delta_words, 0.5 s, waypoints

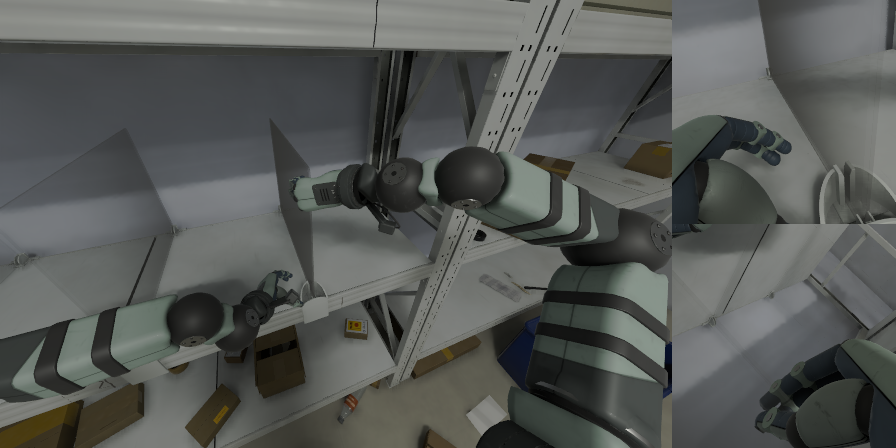R -56 199 390, -32 24 92, -92 15 -36, 0, tips 13 34 105, 19 45 105, 4 43 105, -10 41 102. L -108 459 357, 52 74 41, 49 13 -86, 70, tips 13 2 104, 20 -80 105, 6 -81 105, -8 -34 55. Base. Head -22 36. Camera 1551, 0 58 81, 100 0 0

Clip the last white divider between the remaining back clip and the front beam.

R right 2 down 7 near 5 tipaway 1t497517493i499490496m500492496r500499499 L right 0 close 1t500500500i500500500m500500500r500500500 B500500500 E501500
